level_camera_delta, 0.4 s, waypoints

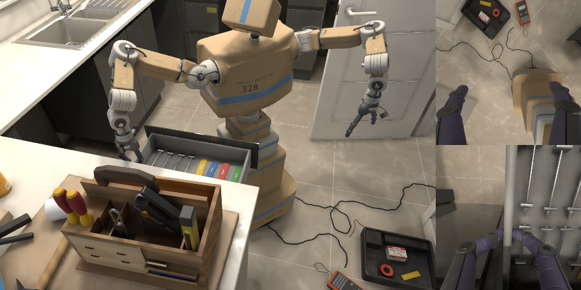R -369 901 831, 0 100 0, 96 0 -28, 6, tips 0 -12 146, 0 10 146. L 573 911 1013, 0 100 0, -88 0 -48, 126, tips 0 75 146, 0 -74 147. Camera 1738, -3 70 72, 100 4 0

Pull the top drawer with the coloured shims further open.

R515499552501498500494t500519491i500473484 L500500501500500500500
